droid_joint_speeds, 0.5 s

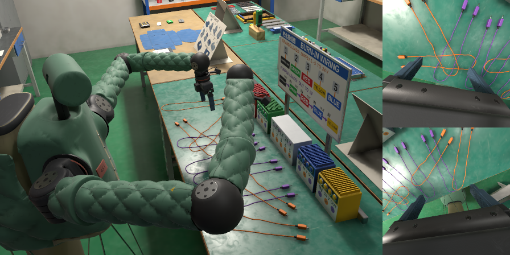R joints 109 31 -86 111 -70 97 -98, 641 -3 327, 0 0 -100, 0 -100 0, 110. L joints 43 89 -30 129 93 -95 59, 546 497 188, 12 -1 -99, 33 -94 5, 110. Torso joints 555. Camera 517 -1076 1024, -3 85 -52, 100 -1 -7

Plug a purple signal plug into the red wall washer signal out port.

[0.00, 0.00, 0.01, 0.00, 0.00, 0.01, 0.00, 0.00, 0.64, -0.11, -0.69, 0.04, -0.12, 0.04, 0.22, 0.00, -0.003]
